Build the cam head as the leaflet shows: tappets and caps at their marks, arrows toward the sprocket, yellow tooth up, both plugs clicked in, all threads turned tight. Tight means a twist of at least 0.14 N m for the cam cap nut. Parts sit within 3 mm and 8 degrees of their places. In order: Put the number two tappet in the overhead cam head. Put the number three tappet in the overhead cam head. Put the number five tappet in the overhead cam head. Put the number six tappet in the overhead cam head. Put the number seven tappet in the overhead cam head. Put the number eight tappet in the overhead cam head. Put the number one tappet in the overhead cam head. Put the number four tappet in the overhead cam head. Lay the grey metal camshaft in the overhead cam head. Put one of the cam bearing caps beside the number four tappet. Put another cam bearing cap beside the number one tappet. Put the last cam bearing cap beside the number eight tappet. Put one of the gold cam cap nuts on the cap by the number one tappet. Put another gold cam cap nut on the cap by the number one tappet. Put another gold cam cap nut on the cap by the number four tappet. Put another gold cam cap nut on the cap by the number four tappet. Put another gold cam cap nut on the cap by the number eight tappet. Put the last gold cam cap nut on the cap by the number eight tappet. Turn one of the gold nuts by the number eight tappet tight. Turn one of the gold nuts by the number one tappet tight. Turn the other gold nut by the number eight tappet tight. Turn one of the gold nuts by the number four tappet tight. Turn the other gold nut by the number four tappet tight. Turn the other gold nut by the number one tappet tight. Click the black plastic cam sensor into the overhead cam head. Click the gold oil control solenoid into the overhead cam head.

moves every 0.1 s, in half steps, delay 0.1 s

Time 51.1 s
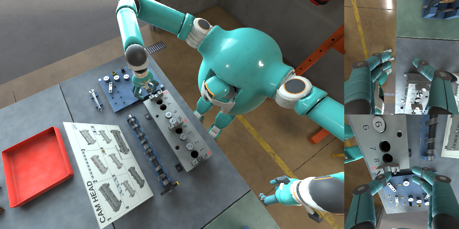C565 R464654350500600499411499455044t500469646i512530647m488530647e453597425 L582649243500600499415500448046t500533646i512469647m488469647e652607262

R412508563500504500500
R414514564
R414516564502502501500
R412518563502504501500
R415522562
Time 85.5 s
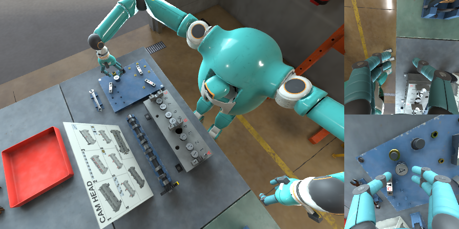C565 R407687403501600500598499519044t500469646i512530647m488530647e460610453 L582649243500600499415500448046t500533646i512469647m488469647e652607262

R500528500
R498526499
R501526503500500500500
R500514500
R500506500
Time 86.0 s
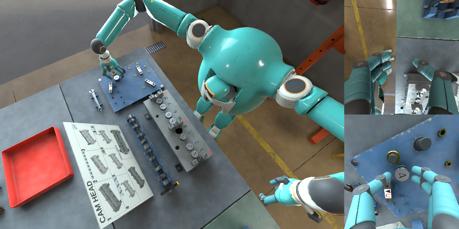C565 R407694403501600500598499519044t500469646i512530647m488530647e459611452 L582649243500600499415500448046t500533646i512469647m488469647e652607262

hold
hold
Rt500505500i500495500m500495500
Rm500494500
Rt500505500i500494500m500494500
Rt500505500i500494500m500494500
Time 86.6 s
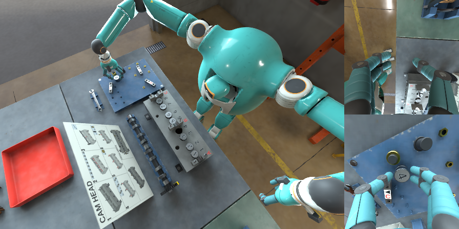C565 R407694403501600500598499519035t500473646i512526647m488525647e459611452 L582649243500600499415500448046t500533646i512469647m488469647e652607262

Rt500505500i500494500m500494500
Rt500503500i500494500m500497500
Ri500499499m500497499
R500502500t500507498i500496499m500494498
Rt500512496i500492497m500490497
Rt500515495i500490497m500488496
R500498500t500514495
R500484500i500490497m500488496
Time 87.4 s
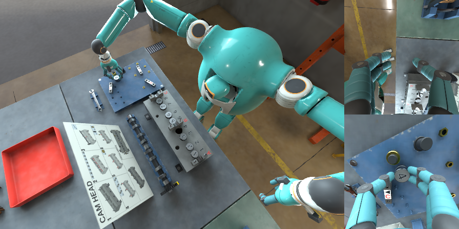C565 R407694403501600500598499519027t500477646i512521647m488521647e459611452 L582649243500600499415500448046t500533646i512469647m488469647e652607262

R501466498
R502448496
R505438494
R523436478500498500500
R541440457500496500500
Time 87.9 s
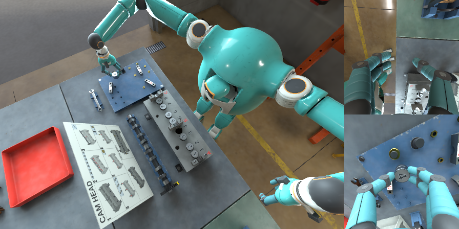C565 R408684403501600500598499519027t500477645i512521647m488521647e460609453 L582649243500600499415500448046t500533646i512469647m488469647e652607262

R557444442500496500500
R565448435500496500500
R568452432500496500500
R569456430501496498500
R569460430501496498500
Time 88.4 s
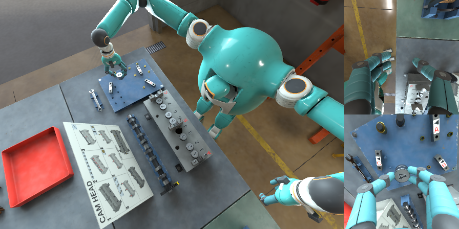C565 R423669387500600500597500523027t500477645i512521647m488521647e461606452 L582649243500600499415500448046t500533646i512469647m488469647e652607262

R571460429500494500500
R571462429e481490459
R571466429499496497500e479488449
R572468427499496497500
R572472427501496498500
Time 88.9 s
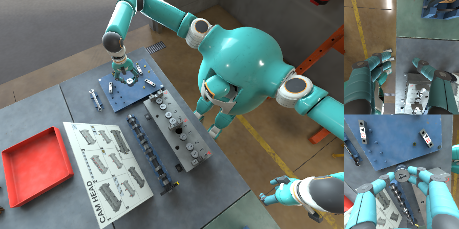C565 R443658368500600499596500527027t500477645i512521647m488521647e456604442 L582648243500600499415500448046t500533646i512469647m488469647e652607262

R572464427500496500500
R574474428500496500500
R575476426498494499500e490486421
R573478425e496484412
R573480425500496500500e500486408
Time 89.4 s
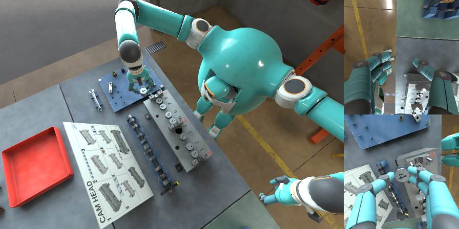C565 R464650348500600500595500531027t500477645i512521647m488521647e451602421 L582649243500600499415500448046t500533646i512469647m488469647e651607262

R576484424500496500500e506486404
R576488424500496500500e512486405
R575492426498496499500e520486406
R575498426498496499500
R574504424498494499500
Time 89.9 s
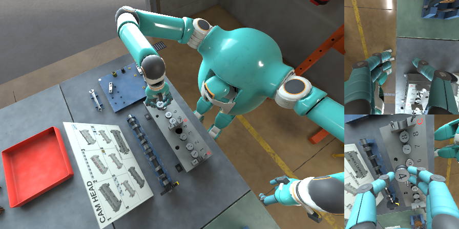C565 R485646327500600500594500535027t500477645i512521647m488521647e454598395 L582649243500600499415500448046t500533646i512469647m488469647e651607262

R570520428
R563534438500496500500
R547552455500496500500e523518444
R530564472e511524466
R512564488498498499500
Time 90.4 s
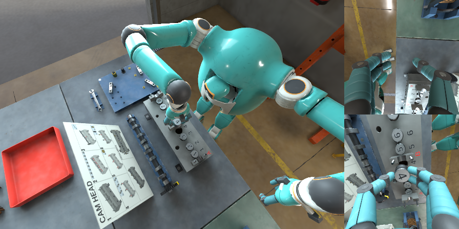C565 R503654310501600501592499539027t500477645i512521647m488521647e462601372 L582649243500600499415500448046t500533646i512469647m488469647e651607262

R503560499
R500544500
R500528500
hold
hold
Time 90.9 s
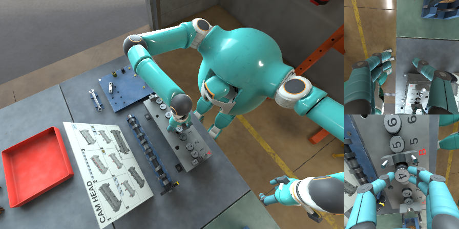C565 R504668308501600500592499540027t500477645i512521647m488521647e461608369 L582649243500600499415500448046t500533646i512469647m488469647e652607262

R500500500
hold
hold
R498508504
R497516507
R497516507
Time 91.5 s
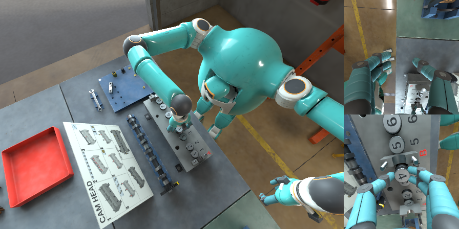C565 R504669308501600500592499540027t500477645i512521647m488521647e461608370 L582649243500600499415500448046t500533646i512469647m488469647e652607262

R498512504
R500512500
R500514500
R500516500
R500514500
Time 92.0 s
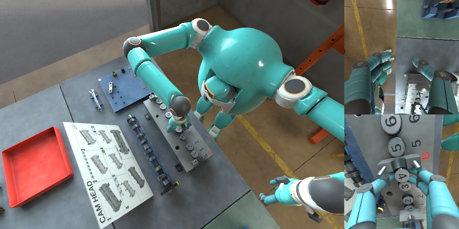C565 R504673309501600500592499539027t500477645i512521647m488521647e460611370 L582649243500600499415500448046t500533646i512469647m488469647e652607262

R500508500
hold
hold
Rt500510497i500492498m500491498 L496488500
R500496500t500504499i500497499m500497499 L488478503499500502500
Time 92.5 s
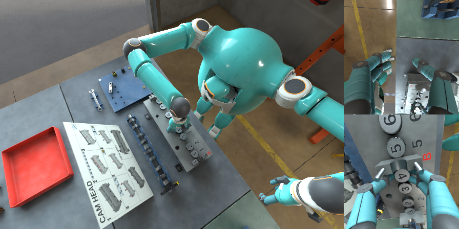C565 R504675309501600500592499539027t500477645i512521647m488521647e460612370 L582648243500600499415500448046t500533646i512469647m488469647e652607262

R500484500t500499500i500501500m500501500 L464476512498500505500
R500468500t500498500i500502500m500502500 L439482519494500508500
R500452500t500497500i500503500m500503500e505468504 L417490524493500510500
R500442500500502500500t500496500i500504500m500504500 L404498527495500511500
R498438499499508502500t500493500i500508500m500508500 L402502528494500513500
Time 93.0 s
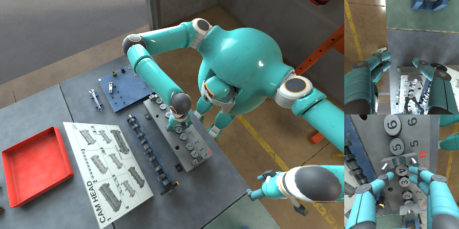C565 R504667309501600500592499539033t500474646i512523647m488524647e460608371 L566644248494600495415492448046t500533646i512469647m488469647e642609257

R496440500498520504500 L402504528492500512500e426506480
R479450502495546506500 L403508531492500512500
R463464505491570509500m500501499 L403510531494500513500
R447482505487582509500 L401516530494500513500
R440494506485586509500e489478539 L402516528492500514500
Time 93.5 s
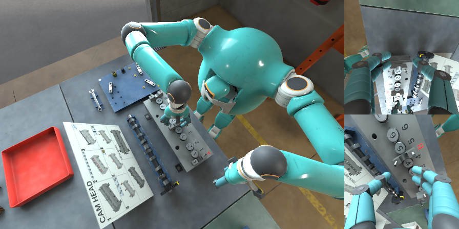C565 R498653310494600496600506499046t500468646i512531647m488531647e461599374 L539646255483598489416480449046t500533646i512469647m488469647e621612251

R438504507481586507500e489482539 L402518528492500514500
R438508507480588506500 L404518529494500513500
R438514505478588505500 L405524530494500513500
R440518506476586505500 L406526528492500514500
R440522506475586502500 L406530528492500512500
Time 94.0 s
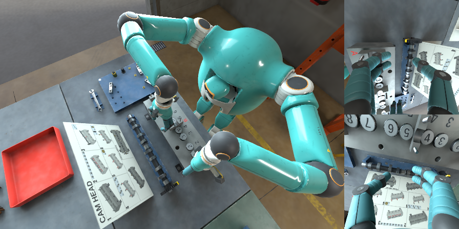C565 R481655311481597487566503425046t500468646i512531647m488531646e458596384 L512651263472594483419467451046t500533646i512469647m488469647e599616252

R442524507471586500500e489504528 L406532528494500513500
R443526505470584499500 L409536527493500515500
R446526504468582499500 L413544527492500514500
R447530507464582497500 L419554525492500512500
R447534507462582496500 L429562521492500512500
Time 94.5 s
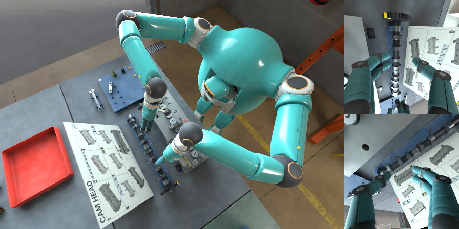C565 R464662312469593480492476403046t500468646i512531647m488531646e454599392 L486661270462589477424455453046t500533646i512469647m488469647e579622258

R449538506461580493500e489520519 L452564514495500511500
R454542504459578493500 L474562508496500509500
R468546503461570493500 L492544503
R479548502468558494500 L499522502
R491536500480534495500 L500510500
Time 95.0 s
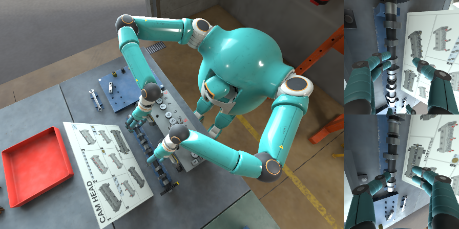C565 R453672313459587474435452441046t500468646i512531647m488531646e451606397 L477675272456586473427448455046t500533646i512469647m488469647e571631261

R498522499492512499500
R500510500
hold
hold
hold
R500512500 L501512498
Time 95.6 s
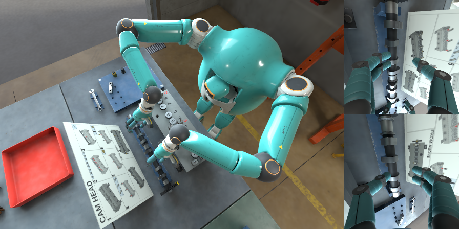C565 R451678313456586473426448456046t500468646i512531647m488531646e450610397 L476676272456585473427448455046t500533646i512469647m488469647e572632261

R500524500 L499526497
R500536500 L499538497
R500540500 L499544497
R500542500 L499544497
R500536500e499512493 L500538500
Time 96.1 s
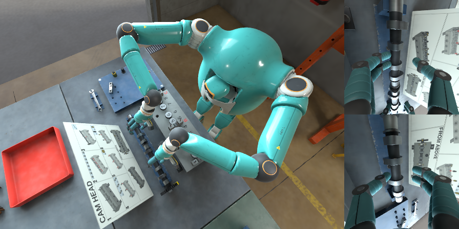C565 R451685313456586473426449456046t500468646i512531647m488531646e449614395 L476684272456586473427448455046t500533646i512469647m488469647e572636262

R500526500 L500528500
R500516500 L500518500
L500506500
hold
hold
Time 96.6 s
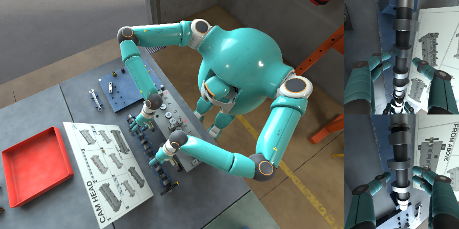C565 R451692313456586473426449456046t500468646i512531647m488531646e449617394 L476691271456586473427448455046t500533646i512469647m488469647e572640262

hold
R500500500t500506500i500495500m500495500 Lt500494500i500505500m500505500
hold
Rt500506500i500494500m500495500 Lt500494500i500505500m500505500
Rt500506500i500495500m500495500 Lt500494500i500505500m500505500
Rt500506500i500494500m500495500 Lt500494500i500505500m500505500
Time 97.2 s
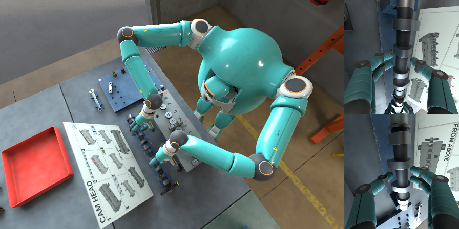C565 R451692313456586473426449456035t500474646i512525647m488526646e449617394 L476691271456586473427448455035t500526646i512474647m488474647e572640262

Rt500506500i500495500m500495500 Lt500494500i500505500m500505500
Rt500506500i500494500m500495500 Lt500494500i500505500m500505500
Rt500506500i500494500m500495500 Lt500494500i500505500m500505500
Rt500502499i500499499m500499500 Lt500500499i500502500m500501500
Rt500512495i500491496m500492497 Lt500488495i500509497m500509497
Rt500523489i500482493m500483494 Lt500477489i500517493m500517493
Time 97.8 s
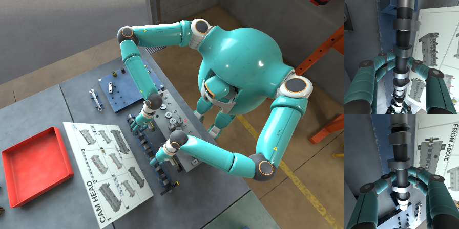C565 R451691313456586473426449456023t500480646i512520647m488521647e449617394 L476691271456586473427448455023t500520646i512480647m488480647e572640262

Rt500530483i500475489m500477490 Lt500469484i500523490m500524490
Rt500529484i500476490 Lm500523490
hold
Li500523490
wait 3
R500490500 L502492501e501488498
R500476500 L502478501
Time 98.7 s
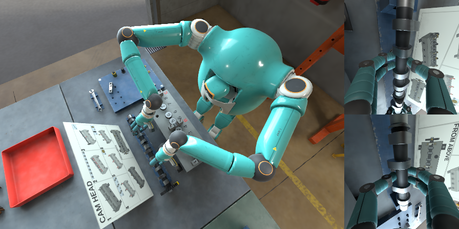C565 R451692313457586473426449456019t500482645i512519646m488519646e449617394 L476691271456586473427448455019t500518645i512481646m488481646e572640262

R500458500500500500500 L500460500500500500500
R502450501502500496500 L500444500503500499500
R501438503508500488500 L501428498506500492500
R497426501514500478500 L501412498512500479500
R497418501518502471500 L501406498516500470500
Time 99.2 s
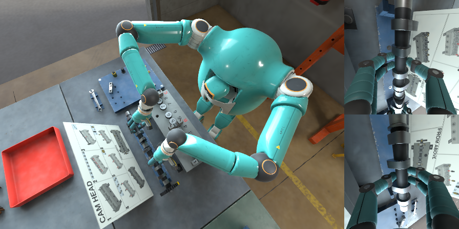C565 R451679313462589476424455454019t500482645i512518646m488519646e450611396 L476680271461589477425455453019t500517645i512480647m488480647e571634262

R500420504519502467500 L503410499519500467500
R507426508519500467500 L510422502519500467500
R513434510521500468500e511476481 L515428505518500469500
R520442514521500468500e512480479 L525434509519500467500
R529448519520500465500e509488480 L533442515519500467500
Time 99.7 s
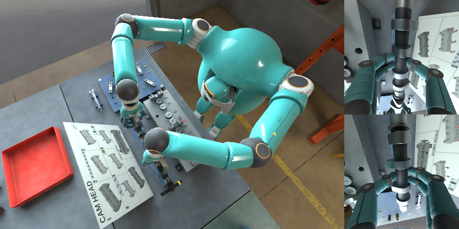C565 R453659314490599493415488448019t500482645i512518646m488519646e452603394 L478659273489599495416488447019t500517645i512480647m488480647e559619271

R537458525520500465500e507492484 L539452520517500466500
R545470531521500468500 L548464526517500466500e480470530
R554478535521500468500 L557470530517500466500e495472515
R562486539522500466500 L564480533519500467500e505478502
R566494543522500466500 L569488538519500467500t500473486i500525489m500525490e514478493
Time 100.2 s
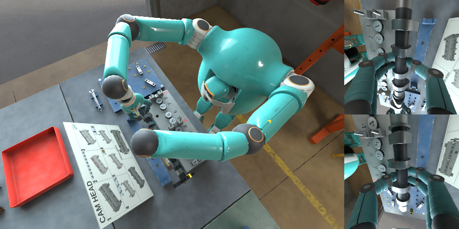C565 R466651322521597512417524449019t500482645i512519646m488519646e454601390 L491651281520597513417524449019t500517645i512480647m488480647e552611280

R570498545522500466500 L572492539519500467500e520470489
R568508544522500466500 L569500538520500465500e515474496
R560516538520500465500 L562510532520500465500e507478503
R546530530516500474500 L548524526514500473500t500470485i500522490m500522490e504486500
R530540520508500486500 L531534514e510494492
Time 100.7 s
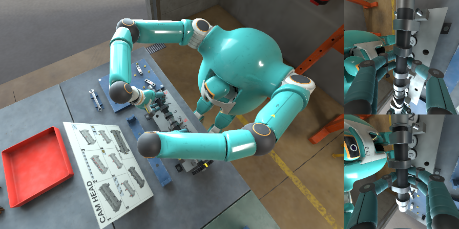C565 R484652333548583528429556457019t500482645i512519646m488519646e452606391 L509653292547583530429556457019t500519646i512482646m488482647e555605278

R518540513 L519534506e509502489
R509528509 L510524502e505506494
R504518506 L504514500e499508497
R501508503 Le500502500
hold
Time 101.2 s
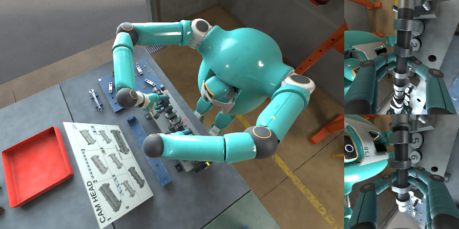C565 R487660335551581530431559458019t500482645i512519646m488519646e451611392 L512660293549581531430558458019t500519646i512483646m488482646e557606276

hold
R501498503
R501504503501498498500 L503498499500498496500
R499514502501498494500 L499506502500498491500
R499522502501498492500 L499512502500500491500
R501524503501500494500 L499516502501500494500
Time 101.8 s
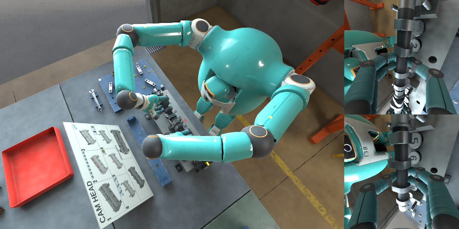C565 R487663335553579530433561458019t500482645i512519646m488519646e450612392 L512662294552579531433561458019t500519646i512483646m488483646e556607277

R501522503499500497500 L502514501
R501520503 L501516503
R502516501 L500512500
R502512501 L500508500
R500506500 L500502500
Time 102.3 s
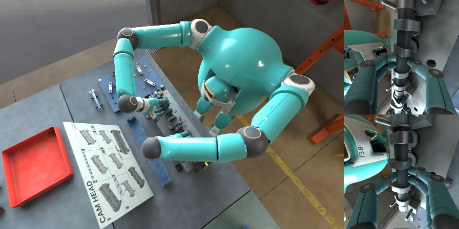C565 R487669335554578531434562458019t500482645i512519646m488519646e450616392 L512668294554578532434562458019t500519646i512483646m488483646e554611277

hold
Lt500469483i500520491
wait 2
R502502501t500515494i500487496m500489496 L502502501t500483493i500511496m500511496
Rt500501500i500499500m500499500 Lt500501500i500501500m500501500
Rt500499500i500501500m500501500 Lt500502500i500499500m500499500
Rt500498500i500503500m500503500 Lt500502500i500498500m500498500
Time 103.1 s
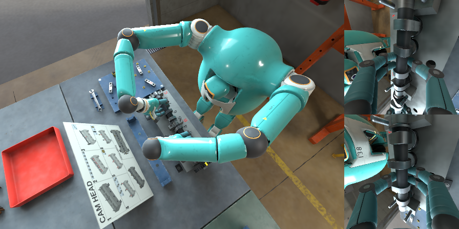C565 R487670335554578530434562458021t500481645i512519647m488519646e450617392 L512668294554578532434562458021t500520646i512482646m488482646e554612277

Rt500497500i500504500m500504500 Lt500503500i500496500m500496500
Rt500492500i500508500m500508500 Lt500507500i500492500m500492500
Rt500491500 Lt500508499i500491500m500491500
Ri500508500m500507501 Lm500494500
Ri500507500m500506501
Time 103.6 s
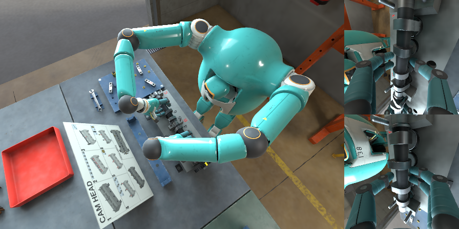C565 R487670335555578531434562458035t500473646i512525646m488525646e450617392 L512669294554578532434562458036t500528646i512475646m488474647e554612277

Ri500507501m500507502
hold
Ri500506501m500507501
Ri500506501m500507501
Rm500502500
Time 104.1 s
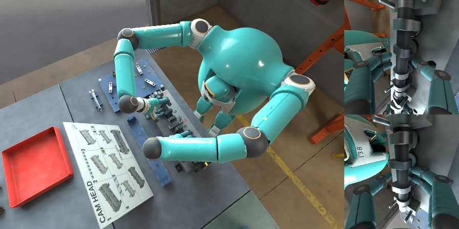C565 R487670335554578530434562458042t500470645i512527646m488531647e450617392 L512669294554578532434562458042t500531645i512471646m488471647e554612277

R497498501i500507502m500498500 L498494499
R495490498i500508502m500497500 L495488498
R491480496 L491478496
R488468492i500499500 L485468493
R484464491i500496499 L484464491
